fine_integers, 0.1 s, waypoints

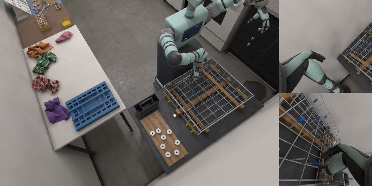R 376 -197 1006, -17 -30 -94, 87 -50 0, 19, tips 12 24 104, 20 55 105, 6 55 105. L 438 152 1366, 0 0 -100, -100 0 0, 81, tips 13 10 103, 18 -89 104, 3 -90 105. Base. Camera 773 -806 2101, -42 16 -89, 52 85 -10
37643,-19680,100575,25367,14707,-4476,1862,1192,2385,10442,2032,5514,10520,564,5501,10519,43759,15198,136585,-22216,22196,-5,8060,1269,1032,10331,1783,-8904,10426,343,-8954,10524,0,0,0

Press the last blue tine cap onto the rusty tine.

39074,-20570,101347,25393,14548,-4534,1859,1204,2337,10442,2031,5554,10521,561,5526,10518,43750,15190,136585,-22234,22216,22,8060,1270,1032,10331,1783,-8905,10426,343,-8954,10524,-3,-1,-6
